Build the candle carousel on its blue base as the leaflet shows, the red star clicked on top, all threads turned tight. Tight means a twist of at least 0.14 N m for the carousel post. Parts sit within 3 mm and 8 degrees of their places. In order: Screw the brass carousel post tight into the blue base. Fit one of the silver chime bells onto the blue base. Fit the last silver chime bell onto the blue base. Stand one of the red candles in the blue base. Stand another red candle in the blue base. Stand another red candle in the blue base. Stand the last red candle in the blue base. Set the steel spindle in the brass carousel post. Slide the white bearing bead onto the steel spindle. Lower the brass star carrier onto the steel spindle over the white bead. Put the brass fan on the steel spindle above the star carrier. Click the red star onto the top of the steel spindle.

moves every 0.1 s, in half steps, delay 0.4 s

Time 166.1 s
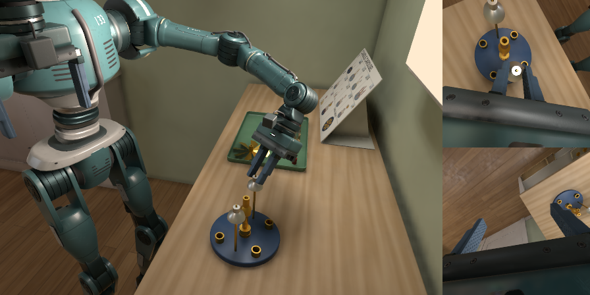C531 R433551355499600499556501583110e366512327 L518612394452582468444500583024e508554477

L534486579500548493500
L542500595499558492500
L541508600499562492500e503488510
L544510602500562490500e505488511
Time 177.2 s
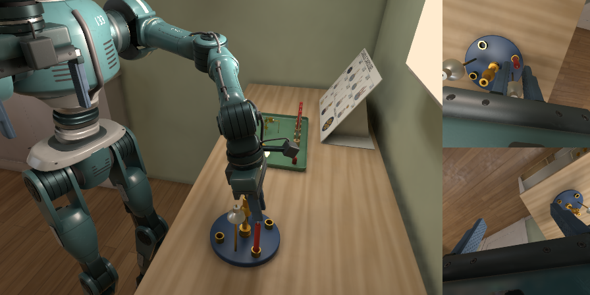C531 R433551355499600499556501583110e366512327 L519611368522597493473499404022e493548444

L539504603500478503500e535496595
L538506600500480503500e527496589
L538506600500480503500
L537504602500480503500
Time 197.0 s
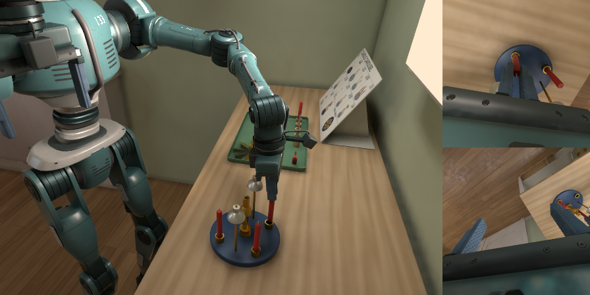C531 R433551355499600499556501583110e366512327 L529619387512599497473500404011e503550461

L500512500
L500508500
hold
hold
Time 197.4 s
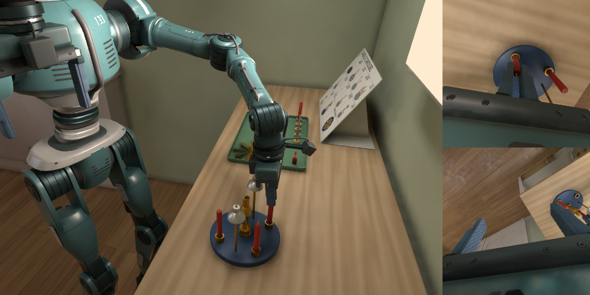C531 R433551355499600499556501583110e366512327 L529624387511599497473500404011e502552460

L500500500500500500511
hold
hold
hold
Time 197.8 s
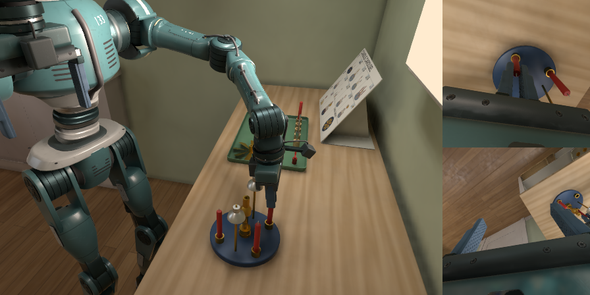C531 R433551355499600499556501583110e366512327 L528625387511599497473500404011e502553459

hold
hold
hold
hold
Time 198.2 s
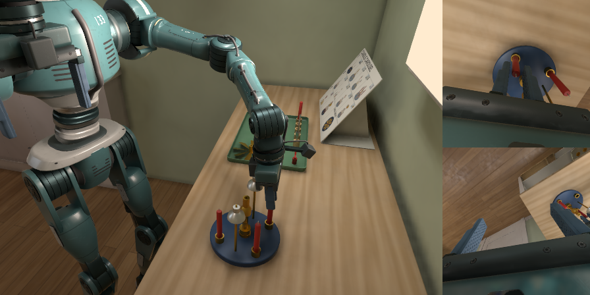C531 R433551355499600499556501583110e366512327 L528625387511599497473500404022e502553459

hold
hold
hold
L499470502
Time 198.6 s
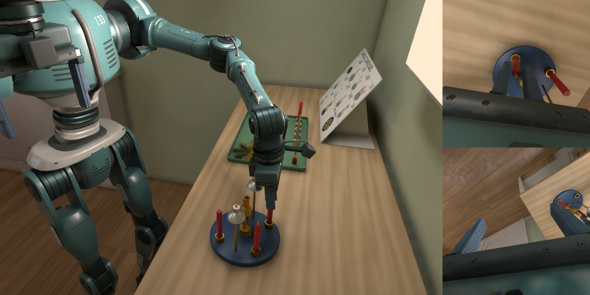C531 R433551355499600499556501583110e366512327 L529625387511599497473500404022e502553459

L502442507500500500504e512462514
L512438534500492497500
L523450567501482498500
L533470591502476497500
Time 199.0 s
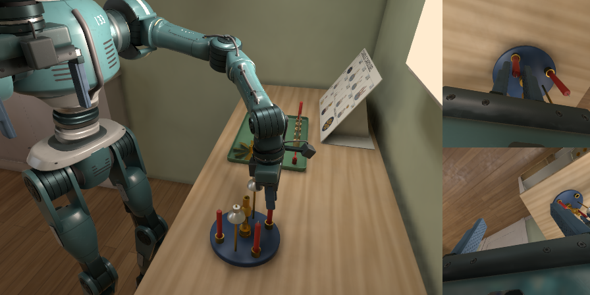C531 R433551355499600499556501583110e366512327 L528624387511599497473500404022e502553459

L536492600502472494500
L539500606502470494500e519488586
L539500606502472497500
L536500603502474497500
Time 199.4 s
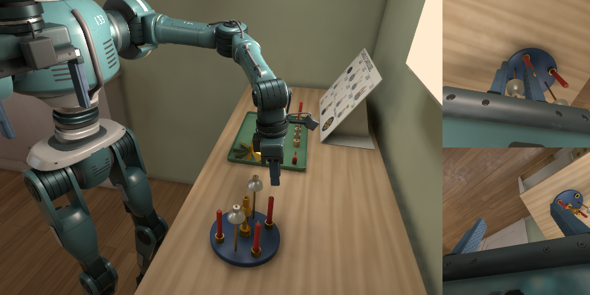C531 R433551355499600499556501583110e366512327 L532611397513599498481501402026e507545468

L536498603504472495500
L536498603504472495500
L538500607504472495500e493492574
L537500609504472495500e490488572
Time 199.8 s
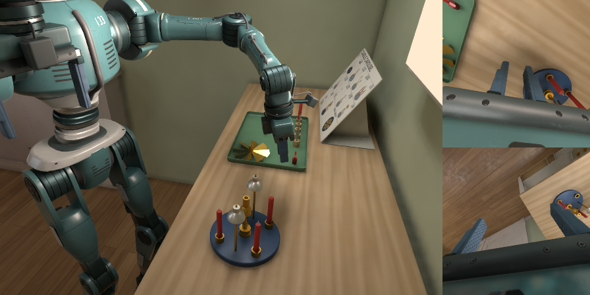C531 R433551355499600499556501583110e366512327 L540611421517599503503503400026e511543488

L535500605502472494500
L536500606504472495500
L536500603502472497500
L536500606502472497500
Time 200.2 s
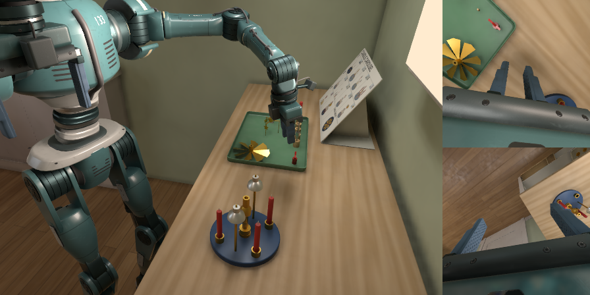C531 R434551355499600499556501583110e366512327 L549611444519598509524504403026e510542505

L536500606504472495500
L536500606502472494500
L536498603502472494500e479498542
L535498605504472495500e484494533
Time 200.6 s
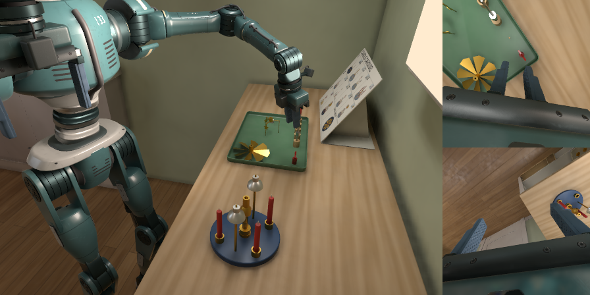C531 R433551355499600499556501583110e366512327 L557611467520597515545504411026e506541520

L536498603504472495500
L535500605502472494500
L533500604502472494500
L535498605504472495500
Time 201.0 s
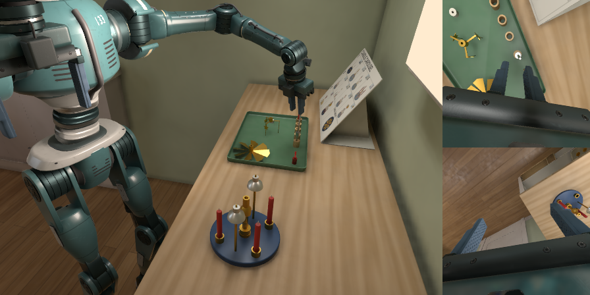C531 R433551355499600499556501583110e366512327 L566611494520596522566504425026e501541532

L534498602504472495500
L532504598504472495500
L529510583502476494500
L520520554501486496500
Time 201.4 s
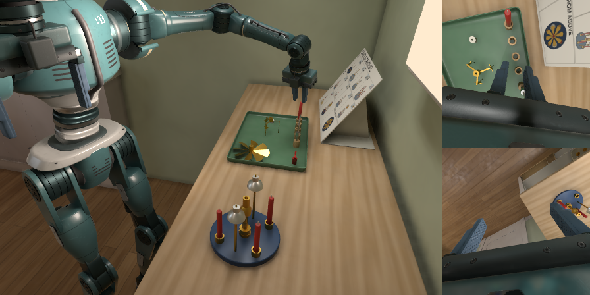C531 R433551355499600499556501583110e366512327 L572611514518595527579502438026e499542536

L508528526501496498500
L503520510
hold
hold
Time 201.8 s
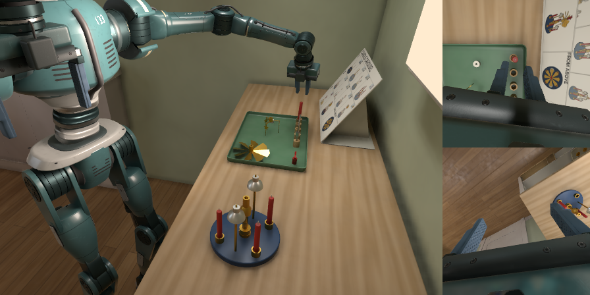C531 R433551355499600499556501583110e366512327 L579612534516594531589500455026e499544535

L500500500
L500504500
L501518498e506500492
L503532500502498501500
L503538500
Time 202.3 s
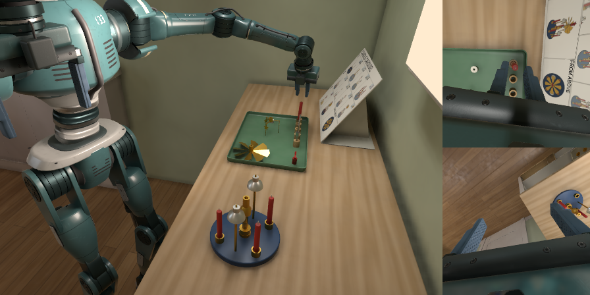C531 R433551355499600499556501583110e366512327 L580615536516593532590500455026e500545534

L501540498
L500534500
L500524500
L500512500
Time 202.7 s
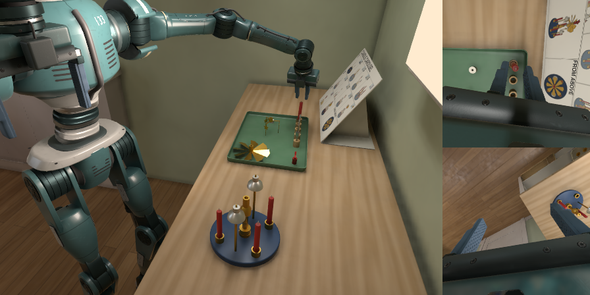C531 R433551355499600499556501583110e366512327 L580619536516593532590500456026e501546532

hold
hold
L500500500500500500474
hold
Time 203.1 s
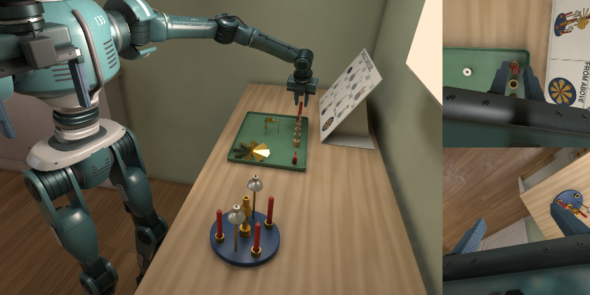C531 R433551355499600499556501583110e366512327 L580627536515593533590501456026e502550529

hold
hold
hold
hold
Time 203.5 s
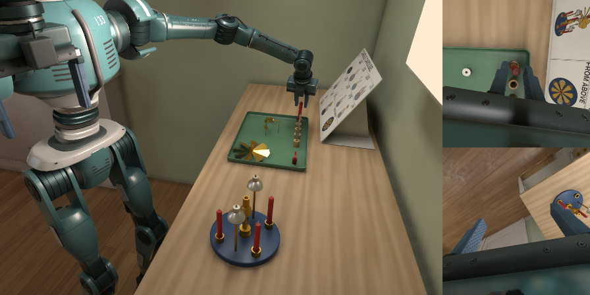C531 R433551355499600499556501583110e366512327 L580627536515593533590500456023e502550529

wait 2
L500474500
L498446496
L486436475500502500500
L472442450500506500500
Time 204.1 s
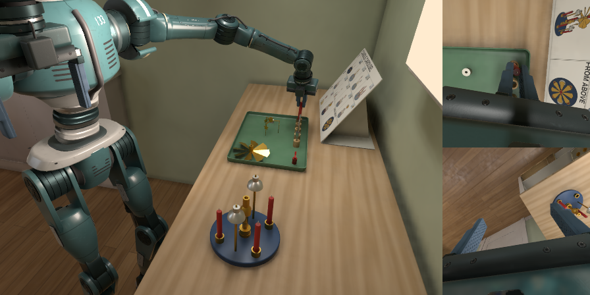C531 R433551355499600499556501583110e366512327 L580627536515593533590500456011e502550529

L462462427500508500500
L457488414500508500500e492486514
L454500407500510500500e498490503
L451500407499510502500e501494498
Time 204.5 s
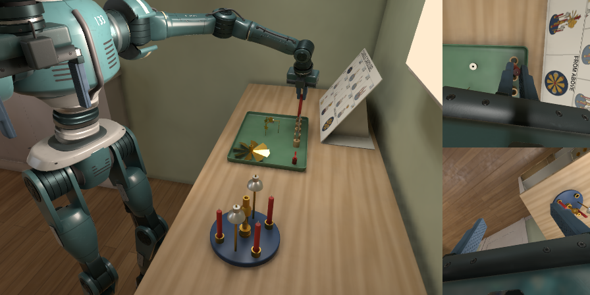C531 R433551355499600499556501583110e366512327 L578616532516593533589500455011e500546533

L452500410499510502500
L453500409499510502500
L453500409499510502500
L452498406500510500500
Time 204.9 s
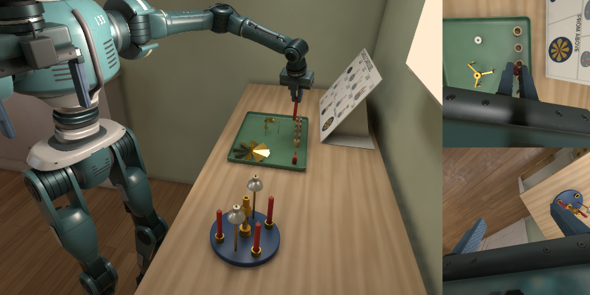C531 R434551355499600499556501583110e366512327 L568613513519593532586500448011e498542537

L453498409500510500500e520496465
L453498409500510500500e521494461
L451498407500510500500e523500452
L451500407499510502500e523500448
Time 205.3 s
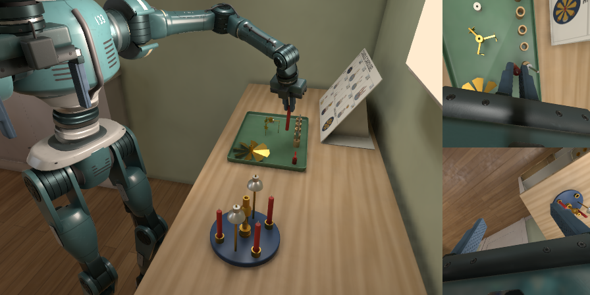C531 R433551355499600499556501583110e366511327 L557612493521593530581500442011e500542534

L453500409499510502500
L452498410500510500500
L452498410500510500500
L451500407500510500500
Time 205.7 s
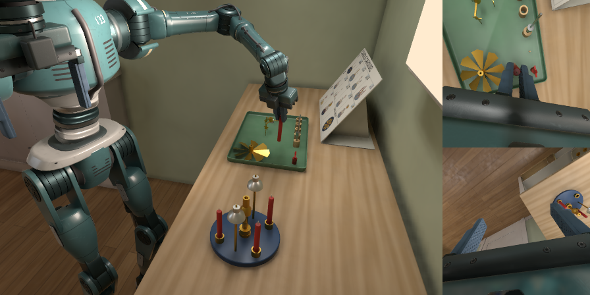C531 R433551355499600499556501583110e366511327 L547612472523593528577500436011e504542525

L452498406499510502500e514498423
L453498409499510502500
L455498410500510500500
L451498407498510499500
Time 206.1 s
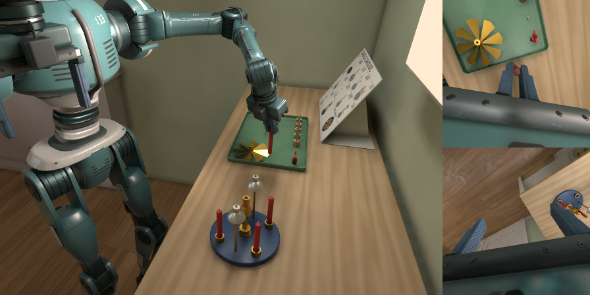C531 R433551355499600499556501583110e366512327 L536612452525593526572500430011e509542512

L451498407498510499500
L451498407500510500500
L451498407500510500500e483504411
L453500411500510500500e478502415
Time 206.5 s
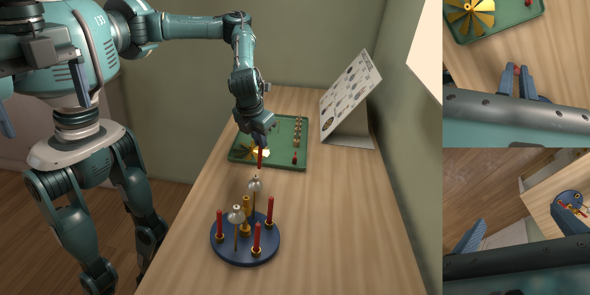C531 R433551355499600499556501583110e366512327 L525611432527593524566500425011e511543494

L456506418500510500500e473504418
L464512431498510499500
L477524453497506500500
L490532480
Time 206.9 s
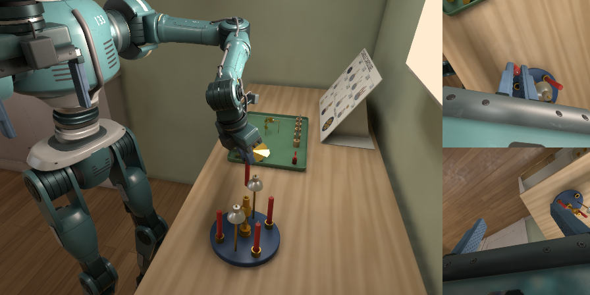C531 R433551355499600499556501583110e366512327 L515611411529593522560500420011e509544475

L498520493
hold
hold
L500500500
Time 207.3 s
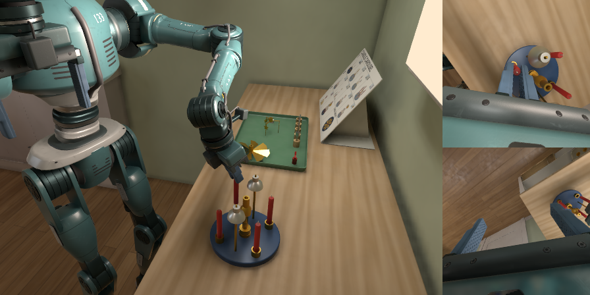C531 R433551355499600499556501583110e366511326 L508615398530593520556500417011e503546460

hold
L500508500
L499516502
L499518502
L500518500
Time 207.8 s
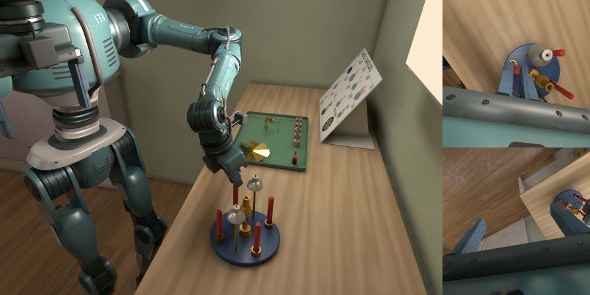C531 R433551355499600499556501583110e366511326 L508617398530593520556500417011e503548459

L500520500
L500522500
L500516500
L500512500
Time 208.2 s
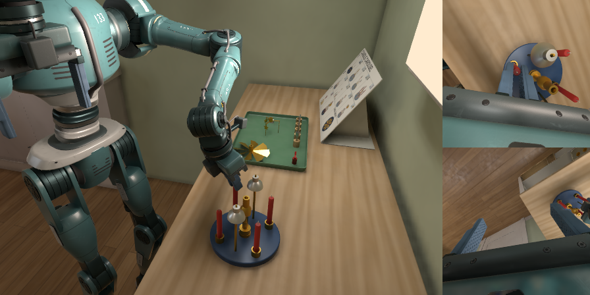C531 R433551355499600499556501583110e366511326 L507620398530593520556500417011e502549459

hold
hold
hold
hold
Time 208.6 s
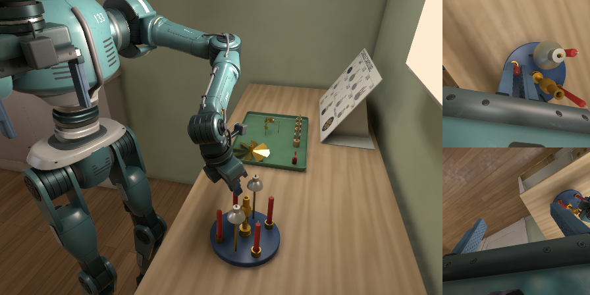C531 R433551355499600499556501583110e366511326 L507624398530593520556500417011e502552459

L500502500500500500511
hold
hold
hold
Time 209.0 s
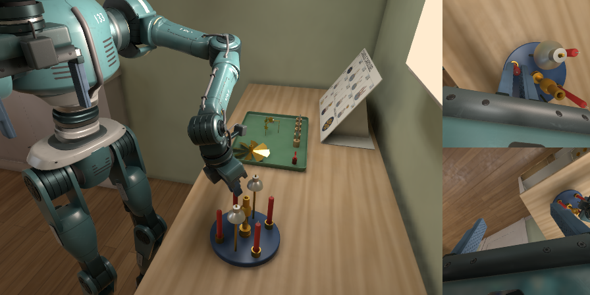C531 R433551355499600499556501583110e366511326 L507624398530593520556500417011e502552459

hold
hold
hold
L500472500
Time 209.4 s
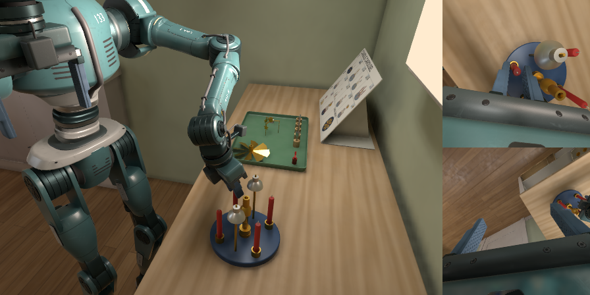C531 R433551355499600499556501583110e366511326 L507624398530593520556500417022e502552459

L502440501
L506416509
L515412523500498500495
L534440552498494503500e526462556
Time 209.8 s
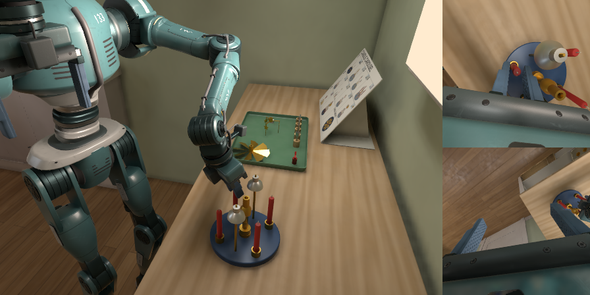C531 R433551355499600499556501583110e366511326 L507624398530593520556500417022e502552459

L552476578496490505500e530478584
L558496590495490506500e527492599
L560500591495490506500
L560500591496490505500
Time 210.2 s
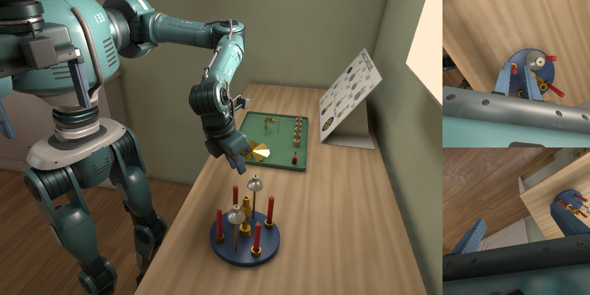C531 R433551355499600499556501583110e366511326 L510606402530593519557499418017e505544463

L558502590496490505500
L559500588496490505500
L559500588496490505500
L558500590495490504500
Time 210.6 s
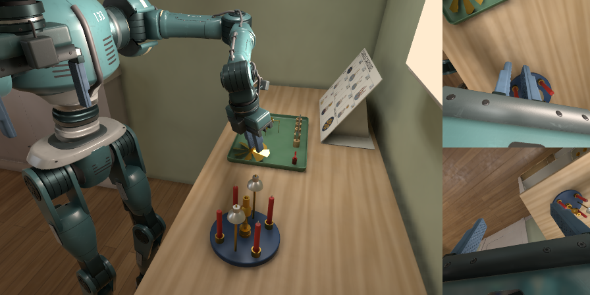C531 R433551355499600499556501583110e366510326 L525605424523596518564499423017e511541489

L558500590495490504500e487492575
L559500588495490506500
L559500588495490506500
L557500589496492505500
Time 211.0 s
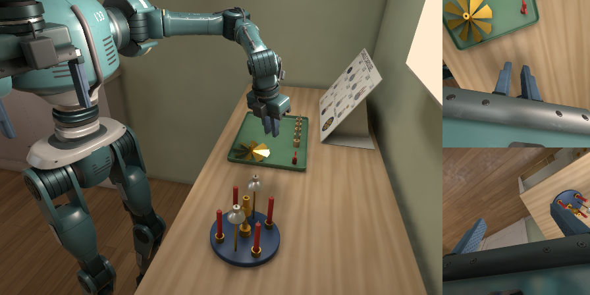C531 R433551355499600499556501583110e366510326 L536605441519597516569499427017e510542503

L560500591496490505500
L559500588495490504500
L558502587495490504500
L553504583496490505500e491498519
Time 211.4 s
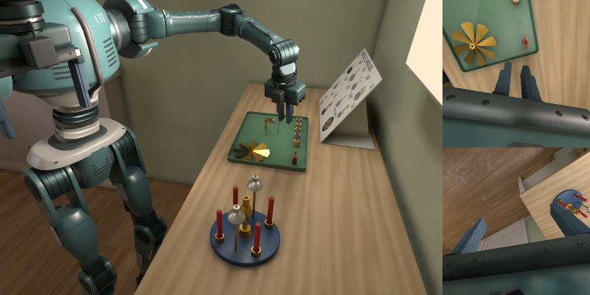C531 R434551355499600499556501583110e366511326 L549605461514598514574499433017e507541518

L547510571496492505500e498496506
L535520548
L518530523500498500500
L504522508
